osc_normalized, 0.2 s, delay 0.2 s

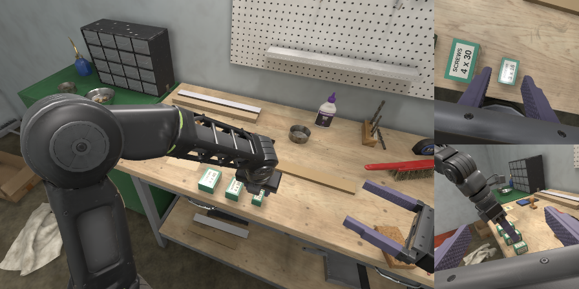R 424 -146 239, 32 95 -7, 95 -32 0, 110. L 488 83 83, 36 0 -93, -1 -100 0, 46. Camera 47 31 684, 66 28 -69, 39 -92 0

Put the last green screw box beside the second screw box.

[-0.002, 0.001, 0.001, 0.000, 0.000, 0.000, -1.00, -0.090, 0.032, 0.101, 0.001, -0.010, 0.000, -0.82]
